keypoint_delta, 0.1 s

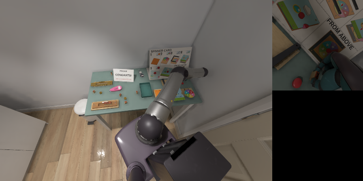R 510 769 667, 9 100 3, -28 0 96, 7, tips 15 32 125, 15 65 126, 6 43 74, -10 40 66, -22 39 60. Base. Head -32 56. Camera 794, 0 83 56, 100 0 0

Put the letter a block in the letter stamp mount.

R500500500499500507503500493t500502499i500498499m500500499r500500500l500500500 B500500500
